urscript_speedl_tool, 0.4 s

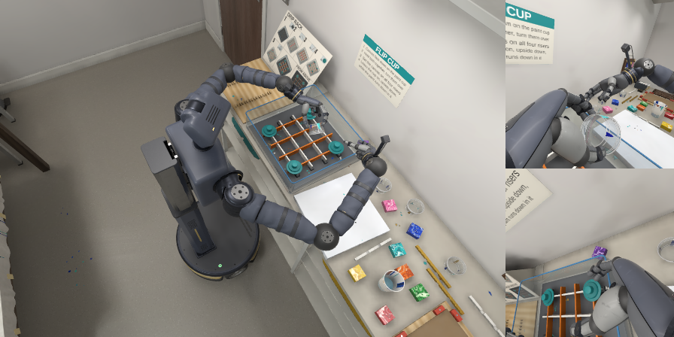R 427 1064 733, -52 39 76, 80 53 28, 82, tips 15 -2 125, 24 95 126, 7 95 126, -10 40 66, -21 39 60. L 270 1036 815, 20 59 -78, -96 29 -2, 48, tips 15 -11 125, 24 -74 125, 6 -73 125, -10 -42 58, -22 -41 52. Base. Camera 1274, 0 87 50, 100 0 0

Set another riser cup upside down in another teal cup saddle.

speedl(in_tool([-0.063, 0.114, -0.110, -0.41, -0.79, -0.36]), a=5) # right
rq_move(38) # right
set_thumb([0.000, 0.000, 0.000]) # right
set_index([0.000, 0.000, 0.000]) # right
set_middle([0.000, 0.000, 0.000]) # right
set_ring([0.000, 0.000, 0.000]) # right
set_little([0.000, 0.000, 0.000]) # right
speedl(in_tool([0.035, 0.081, 0.086, -0.54, -0.68, 0.52]), a=5) # left
rq_move(167) # left
set_thumb([0.000, 0.000, 0.000]) # left
set_index([0.000, 0.000, 0.000]) # left
set_middle([0.000, 0.000, 0.000]) # left
set_ring([0.000, 0.000, 0.000]) # left
set_little([0.000, 0.000, 0.000]) # left
set_base([0.000, 0.000, 0.000])
